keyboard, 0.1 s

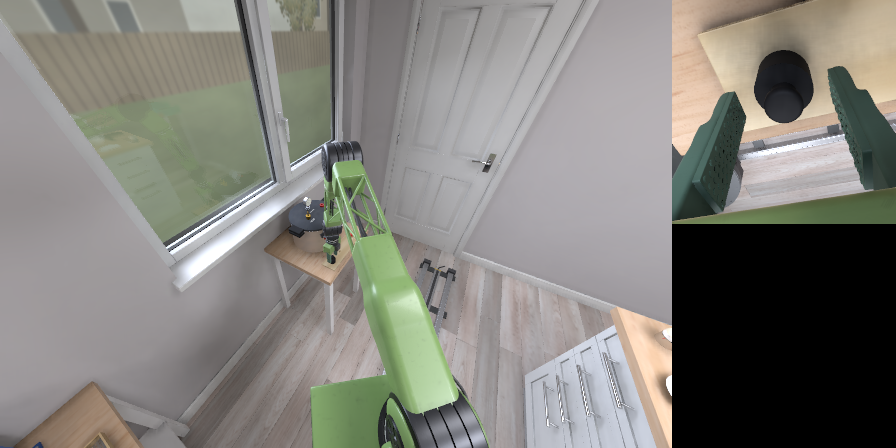R -21 1006 858, 0 100 0, 52 0 86, 58. Base. Head -8 41. Camera 1048, 0 66 76, 100 0 0

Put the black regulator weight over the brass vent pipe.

> f7
